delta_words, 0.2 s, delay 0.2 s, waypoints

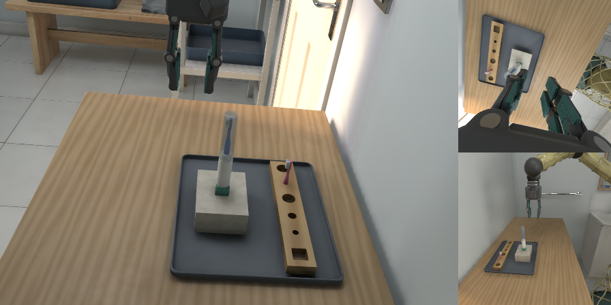R -24 296 619, -1 100 0, -100 -1 -2, 38. Base. Camera 582, 6 57 82, 99 -10 0

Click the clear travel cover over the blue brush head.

done
